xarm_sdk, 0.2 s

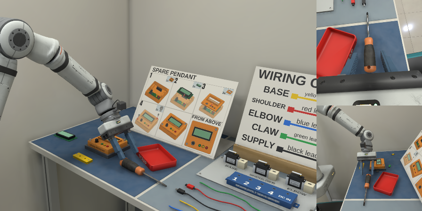R 514 -164 60, -7 -62 -78, -99 11 0, 52. Camera -247 -787 566, 79 52 -32, 56 -83 2
arm.set_servo_cartesian([513.8, -163.7, 59.9, 179.9, -38.7, -96.4])
arm.set_gripper_position(405)

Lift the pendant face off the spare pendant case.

arm.set_servo_cartesian([529.9, -134.3, 85.5, 179.8, -31.7, -96.3])
